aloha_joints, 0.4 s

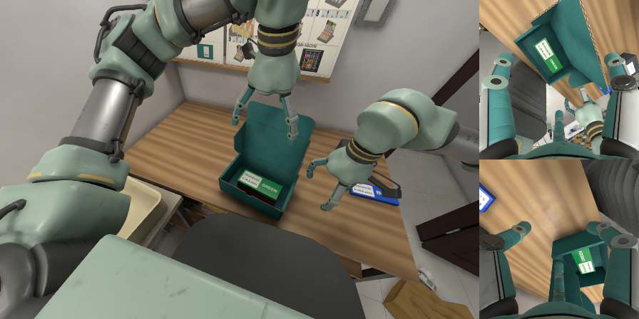R joints 89 38 -78 125 -126 120 112, 398 -136 138, 2 5 -100, -41 91 3, 96, tips 0 -57 147, 49 28 147, -48 28 147. L joints 107 22 -69 107 -129 139 24, 429 58 310, 17 -3 -99, 96 -22 17, 142, tips 0 82 147, 71 -41 147, -71 -41 146. Torso joints 279. Base. Head 18 49. Camera 100 24 531, 62 21 -75, 31 -95 0
[1.873, 0.376, -1.205, 1.872, -2.244, 2.418, 0.422, 1.00, 0.000, 0.082, 0.147, 0.071, -0.041, 0.147, -0.071, -0.041, 0.146, 1.553, 0.662, -1.356, 2.181, -2.206, 2.097, 1.961, 0.68, 0.000, -0.057, 0.147, 0.049, 0.028, 0.147, -0.048, 0.028, 0.147, 0.279, 0.000, 0.000, 0.000, 0.318, 0.849]

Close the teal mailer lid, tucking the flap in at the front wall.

[1.738, 0.385, -1.254, 1.930, -2.342, 2.300, 0.497, 1.00, 0.000, 0.082, 0.146, 0.071, -0.041, 0.147, -0.071, -0.041, 0.147, 1.611, 0.711, -1.319, 2.117, -2.095, 2.007, 1.587, 0.75, 0.000, -0.062, 0.147, 0.053, 0.031, 0.147, -0.054, 0.031, 0.147, 0.279, 0.000, 0.000, 0.000, 0.318, 0.849]
